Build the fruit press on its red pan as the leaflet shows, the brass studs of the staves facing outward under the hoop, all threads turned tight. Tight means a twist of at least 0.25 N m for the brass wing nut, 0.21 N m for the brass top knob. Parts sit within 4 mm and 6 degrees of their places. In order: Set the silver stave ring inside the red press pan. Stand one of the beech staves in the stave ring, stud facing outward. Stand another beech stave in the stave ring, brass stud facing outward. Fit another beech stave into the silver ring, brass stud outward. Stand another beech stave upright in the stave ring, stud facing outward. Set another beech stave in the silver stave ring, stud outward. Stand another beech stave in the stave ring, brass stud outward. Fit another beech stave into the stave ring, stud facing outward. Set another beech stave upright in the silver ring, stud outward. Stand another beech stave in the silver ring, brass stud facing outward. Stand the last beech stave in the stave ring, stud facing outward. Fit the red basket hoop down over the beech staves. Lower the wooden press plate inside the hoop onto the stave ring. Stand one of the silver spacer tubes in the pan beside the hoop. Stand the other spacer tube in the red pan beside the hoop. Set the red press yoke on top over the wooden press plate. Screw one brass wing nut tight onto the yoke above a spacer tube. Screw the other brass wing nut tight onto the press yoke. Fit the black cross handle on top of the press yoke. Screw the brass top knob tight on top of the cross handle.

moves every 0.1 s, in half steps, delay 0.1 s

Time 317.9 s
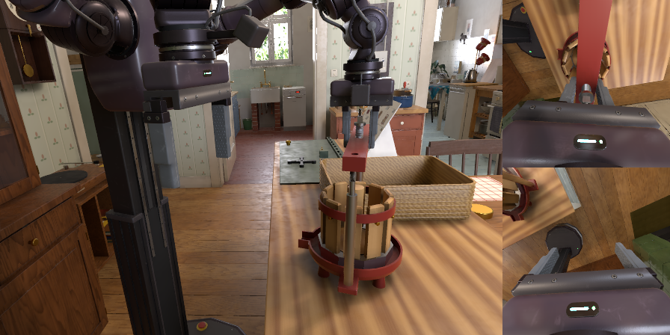C519 R482532343500600500458500409110e409440342 L552544400500600500593500463036e529454471

hold
L499492510
hold
hold
hold
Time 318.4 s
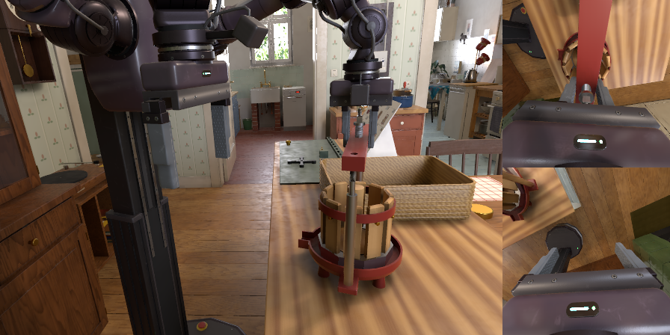C519 R481532343500600500458500409110e409440342 L552544401500600500593500463036e530454471

hold
L496496505
L498500506
L498502506
L498502506
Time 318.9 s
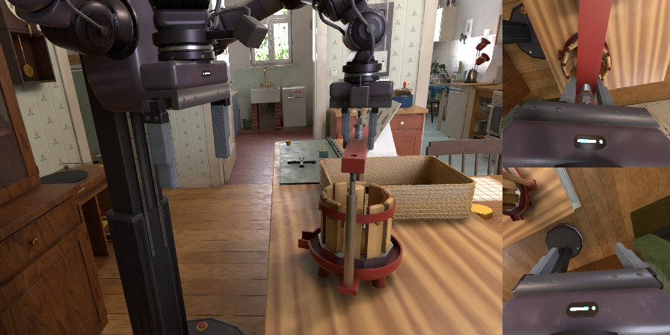C519 R481532343500600500458500409110e409440342 L552545401500600500593500463036e530455471

hold
hold
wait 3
L498492506
hold
hold
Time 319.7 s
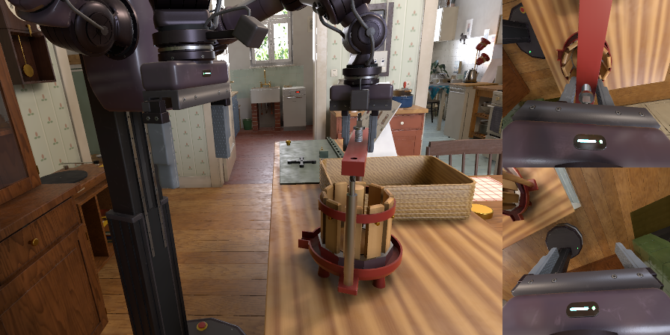C519 R481532343500600500458500409110e409440342 L552546401500600500593500463036e530455471

L498512506
L498530506
L498522506
hold
hold
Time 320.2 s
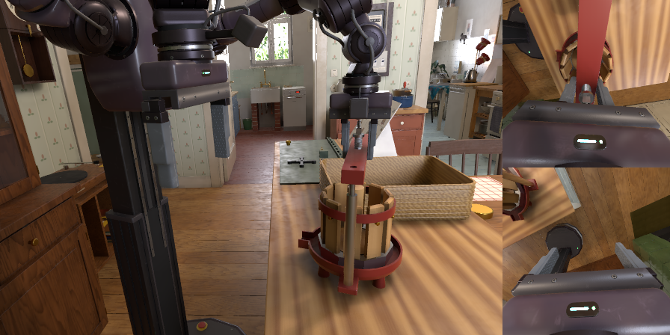C519 R481532343500600500458500409110e409440342 L552550401500600500593500463036e531458471

hold
L502500507
L506498508
L506496508
hold
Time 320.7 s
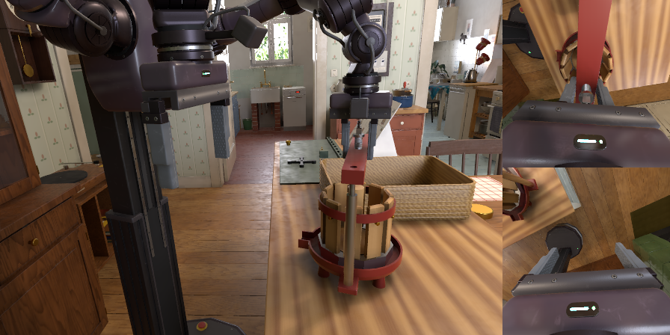C519 R481533343500600500458500409110e410440342 L552550401500600500593500463036e531458471

L498496506
L492496504
L490496503
hold
hold
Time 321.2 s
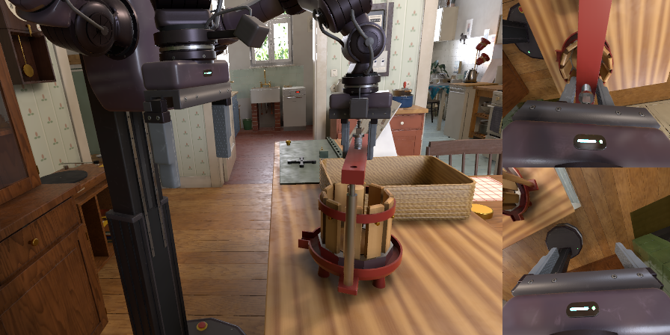C519 R482532343500600500458500409110e410440342 L552550401501600500593499463036e531458471

hold
L495496509
L498496512
L498494512
hold
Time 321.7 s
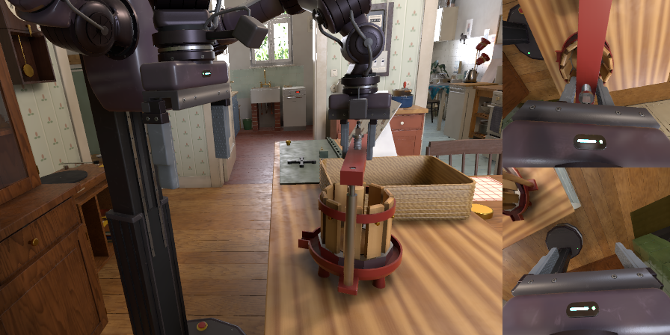C519 R481533343500600500458500409110e409440342 L552550401501600500593499462036e531458471

R497496508 L501494504
L503494499
L503494499
hold
hold
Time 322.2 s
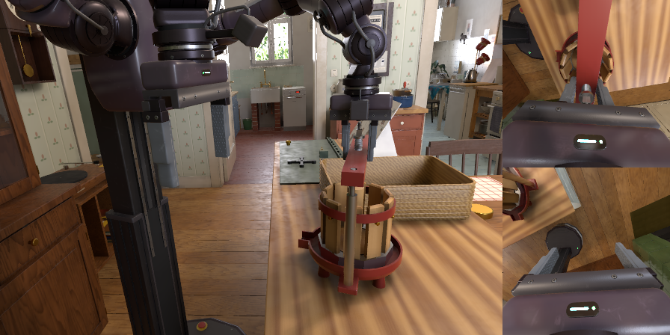C519 R481532343500600500458500409110e409440342 L552551401500600500593500462036e531458470

hold
L499494504e496498492
L497498508e498498495
Le498500495
hold
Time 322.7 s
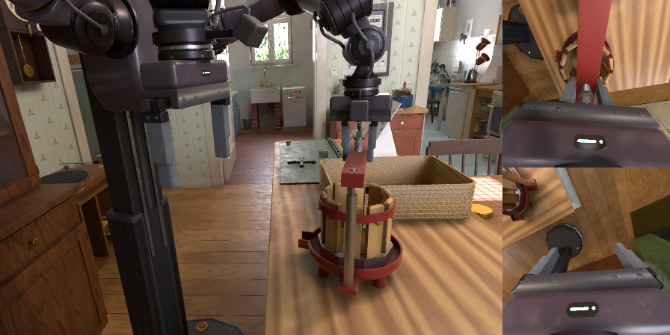C519 R481532343500600500458500409110e409439342 L552552401500600500593500463036e531458470

hold
L498504506
L498518506
L498518506
L498510506
